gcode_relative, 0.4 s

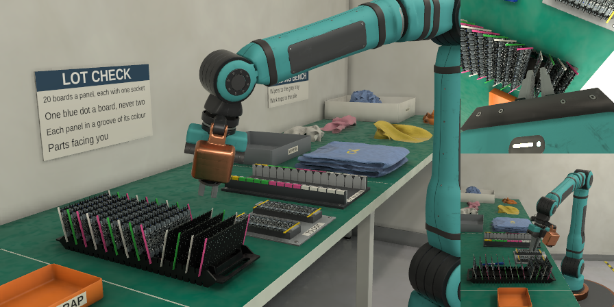R 266 542 136, 22 8 -97, -61 -77 -20, 13. Camera -524 1111 407, 77 -61 -20, -63 -78 -3

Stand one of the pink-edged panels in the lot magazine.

G91 G1 X-66.0 Y13.9 Z-6.3 A4.4 B1.6 C-21.0 S13.2
